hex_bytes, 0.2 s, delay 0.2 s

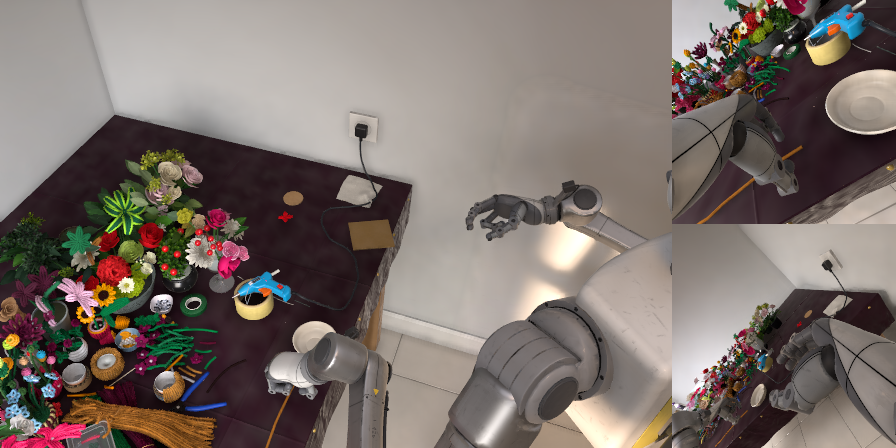R 328 969 953, -77 17 -62, -60 13 79, 40, tips 14 23 134, 25 79 136, 6 79 135, -11 44 71. L -86 1146 656, 0 100 0, 93 0 -37, 18, tips 16 -27 122, 18 -75 124, 7 -47 80, -11 -44 71. Camera 1176, 0 71 71, 100 0 0

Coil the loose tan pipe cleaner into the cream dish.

8008008008008008009C080080080080080080080080080080080080080980283F800800800D2B800800800800800800800800800800800800
